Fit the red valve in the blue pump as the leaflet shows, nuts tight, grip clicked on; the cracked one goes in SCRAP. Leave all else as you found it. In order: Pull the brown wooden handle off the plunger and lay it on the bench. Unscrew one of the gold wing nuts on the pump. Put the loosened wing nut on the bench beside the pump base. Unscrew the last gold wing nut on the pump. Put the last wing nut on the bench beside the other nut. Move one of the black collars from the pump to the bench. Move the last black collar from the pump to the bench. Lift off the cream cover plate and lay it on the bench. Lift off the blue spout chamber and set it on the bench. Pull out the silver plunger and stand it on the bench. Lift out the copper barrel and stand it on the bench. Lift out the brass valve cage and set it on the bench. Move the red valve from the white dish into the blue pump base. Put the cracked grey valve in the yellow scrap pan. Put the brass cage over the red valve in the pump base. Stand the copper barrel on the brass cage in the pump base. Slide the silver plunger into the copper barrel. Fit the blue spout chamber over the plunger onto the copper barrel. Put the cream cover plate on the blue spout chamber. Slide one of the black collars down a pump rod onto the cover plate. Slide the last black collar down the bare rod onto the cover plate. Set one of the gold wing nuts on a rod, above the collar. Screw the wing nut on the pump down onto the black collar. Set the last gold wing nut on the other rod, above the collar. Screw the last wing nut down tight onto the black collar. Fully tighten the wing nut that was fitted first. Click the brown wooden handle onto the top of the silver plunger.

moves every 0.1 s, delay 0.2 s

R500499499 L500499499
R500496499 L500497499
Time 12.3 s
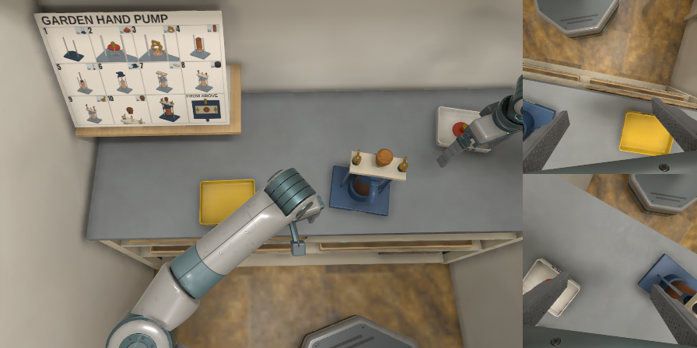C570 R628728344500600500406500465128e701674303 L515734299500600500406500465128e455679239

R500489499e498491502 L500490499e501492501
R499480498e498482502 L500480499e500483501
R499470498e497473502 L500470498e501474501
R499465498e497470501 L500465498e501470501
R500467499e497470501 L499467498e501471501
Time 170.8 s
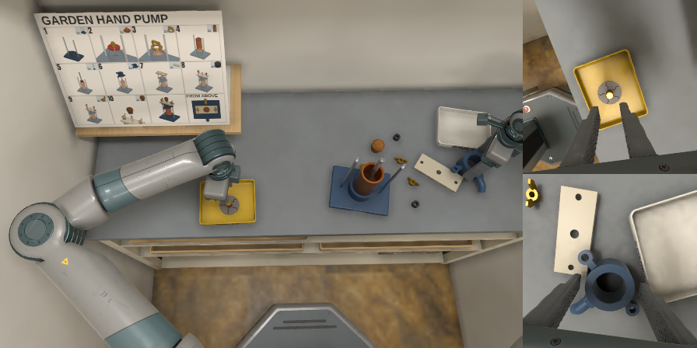C570 R659776356500600500557500582090e690683281 L480753327500600500516500599031e406683284

hold
hold
hold
hold
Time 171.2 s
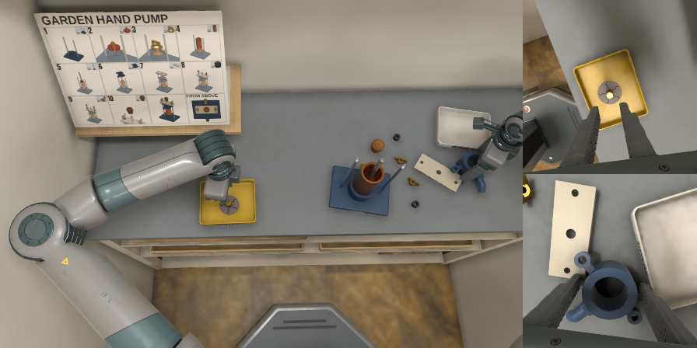C570 R659780356500600500557500582090e690685281 L480753327500600500516500599031e406683284

R500499499500500499470
hold
hold
hold
R499492499
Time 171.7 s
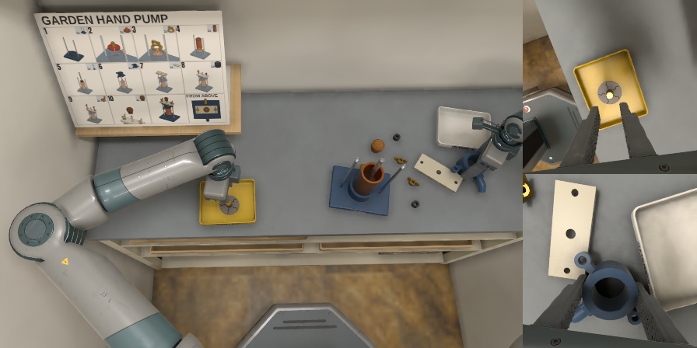C570 R659780356500600500557500582072e690685281 L480753327500600500516500599031e406683284

R498480499
R490466497501501500500
R476456494501503500500
R463450491500506500500e493476505
R453449489500507500500e489474509
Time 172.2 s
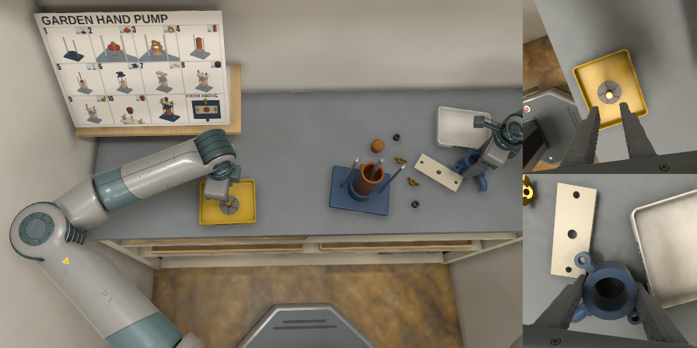C570 R658777356500600500557500582072e690684281 L480753328500600500516500599031e406683284

R449448489499508500500e486474512
R447449488499508500500e485474512
R447449487500508500500e483474513
R447450487500508500500e481473514
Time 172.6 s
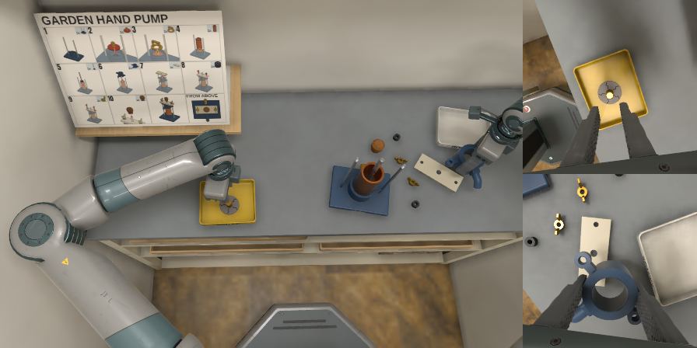C570 R646762354500600501562499578072e689676281 L480753327500600500516500599031e406683284

R446450487500508500500e479471514
R446449487499508500500e476471516
R446450487499508500500e474470516
R447450487500508500500e472470516
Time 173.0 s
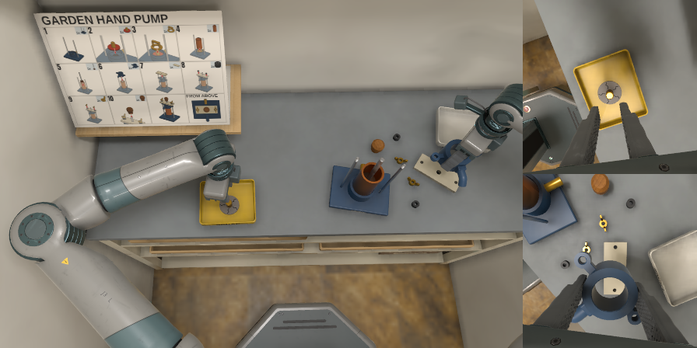C570 R629746350501600501569499572072e684668285 L480753327500600500516500599031e406683284

R447450487500508500500e470469515
R447450487500508500500e467468515
R445453486500508501500e464469515
R441459486500508501500e461470516
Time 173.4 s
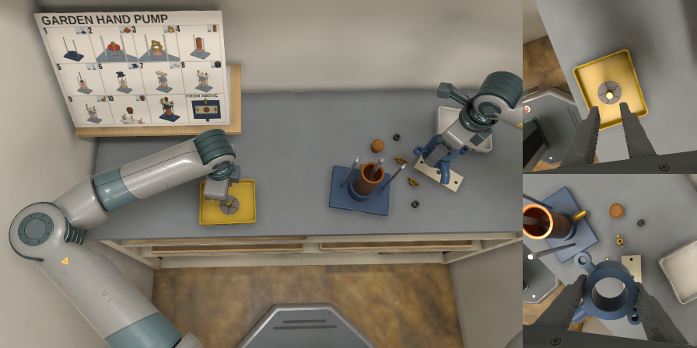C570 R612731346501600500575499566072e676658289 L480753327500600500516500599031e406683284

R438468485500508500500e458474518
R436478485500508500500e454477520
R440486486500507500500e457482519
R450492488500506500500e463487516
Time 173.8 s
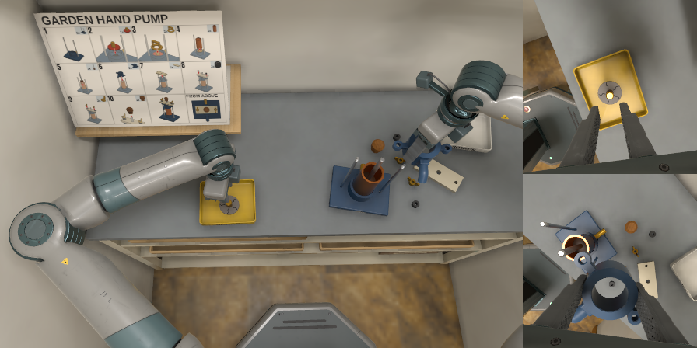C570 R594718342500600500581499559072e664648294 L480753327500600500516500599031e406683284

R465495490e473493512
R481497494500502501500e484497507
Re493500503
hold
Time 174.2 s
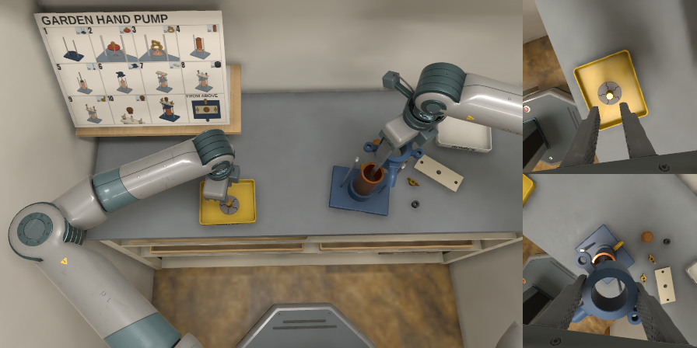C570 R577715339501600500585499553072e652643299 L479753327500600500516500599031e406683284

hold
hold
hold
R500498498
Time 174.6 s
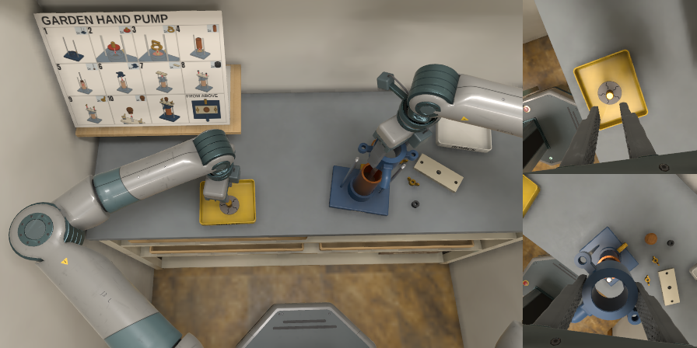C570 R575715338500600500585499552072e651642299 L479753327500600500516500599031e406683284

hold
R500500498
R501502498
R501504499499500500500
R501505499
R500505499
R500505499
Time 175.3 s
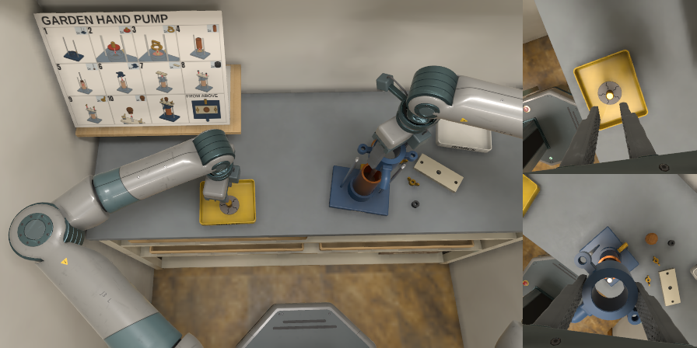C570 R575716338500600500585500552072e651643299 L479753327500600500516500599031e406683284

R500505498
R501505498
R501505498
R501505499
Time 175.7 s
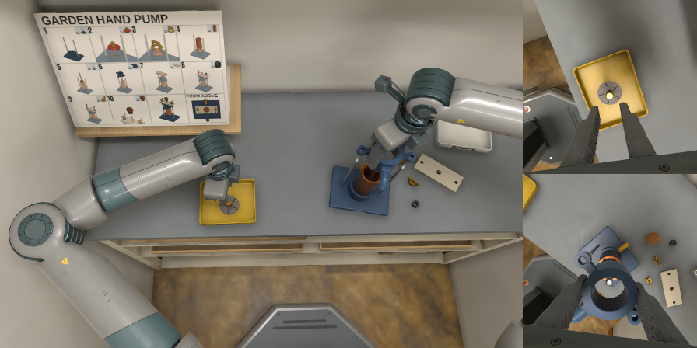C570 R575719338500600500585500552072e651644300 L479753327500600500516500599031e406683284

R500505499
R500505499
R500505498
R501505498
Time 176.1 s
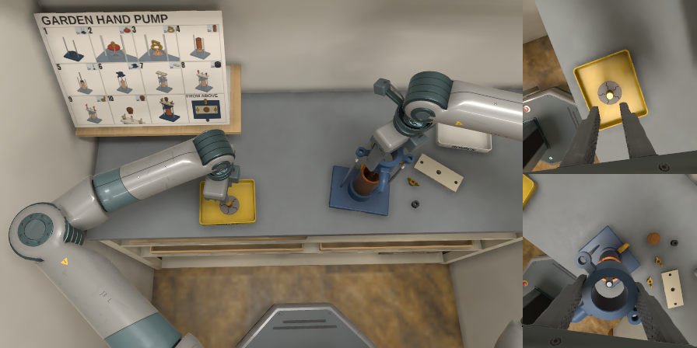C570 R575721338500600500585500552072e651645301 L479753327500600500516500599031e406683284

R501505498
R501505499
R501505499
R500505499
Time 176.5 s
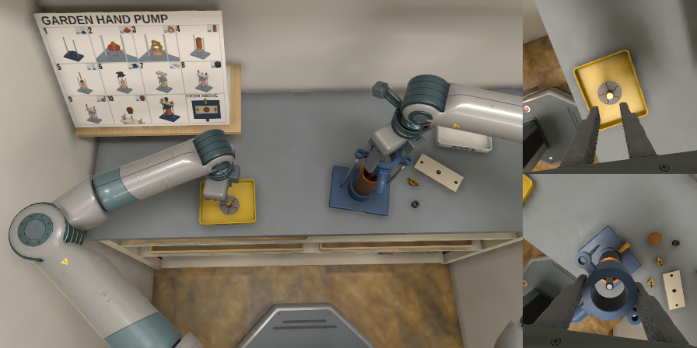C570 R575724338500600500585500552072e651646301 L479753327500600500516500599031e406683284

R500505499
R500504499
hold
R501500498
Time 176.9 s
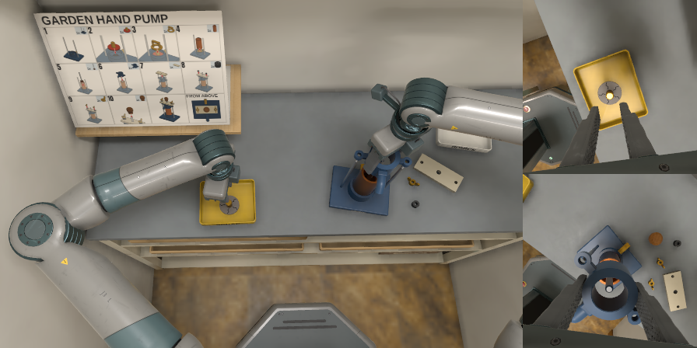C570 R575726338500600500585500552072e651648302 L479753327500600500516500599031e406683284

hold
hold
hold
R500498499
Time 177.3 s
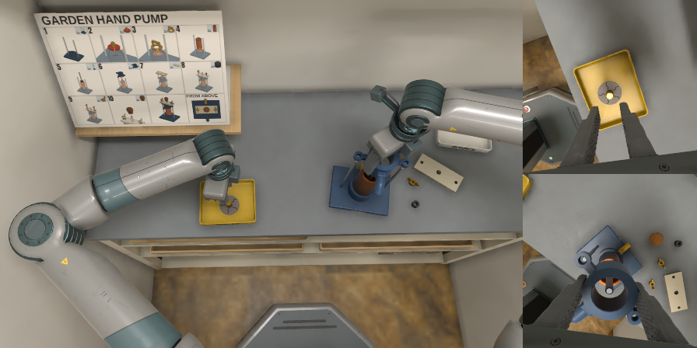C570 R575727338500600500585500552072e651648302 L479753327500600500516500599031e406683284

hold
R501498499
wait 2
R501509498
R501519498e499509505
R501529498e498514508
